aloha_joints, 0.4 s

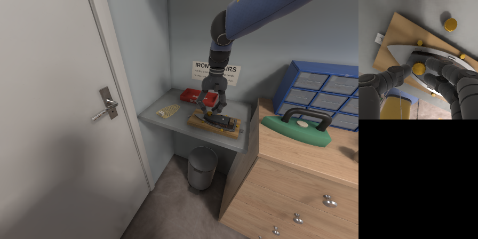R joints 140 9 -132 107 -45 39 -101, 701 29 938, -1 0 -100, 28 -96 0, 22, tips 0 -23 176, 15 22 178, -15 21 178. Torso joints 473. Base. Camera 138 22 1301, 75 23 -62, 28 -96 0
[2.442, 0.153, -2.310, 1.866, -0.789, 0.674, -1.769, 0.15, 0.000, -0.023, 0.176, 0.015, 0.022, 0.178, -0.015, 0.021, 0.178, 0.473, 0.000, 0.000, 0.000]

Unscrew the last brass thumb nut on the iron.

[2.370, 0.200, -2.206, 1.849, -0.933, 0.638, -0.998, 0.17, 0.000, -0.025, 0.176, 0.015, 0.024, 0.178, -0.015, 0.022, 0.178, 0.473, 0.000, 0.000, 0.000]
